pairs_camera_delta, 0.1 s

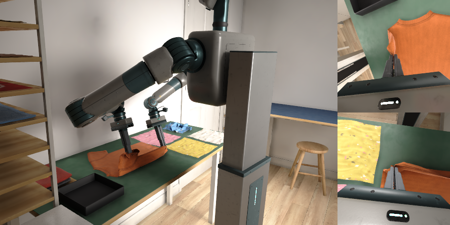R -34 190 1561, 28 96 -1, -62 17 -76, 3. L -208 199 1357, 25 97 2, -74 18 65, 4. Base. Camera 1396, 2 -97 -24

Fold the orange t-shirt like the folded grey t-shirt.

R: position x=-12 y=+3 z=+11 rotation rx=-5.8 ry=+1.5 rz=-6.7 grip=+1 | L: position x=-24 y=+10 z=+21 rotation rx=-3.7 ry=+1.0 rz=-4.5 grip=+1
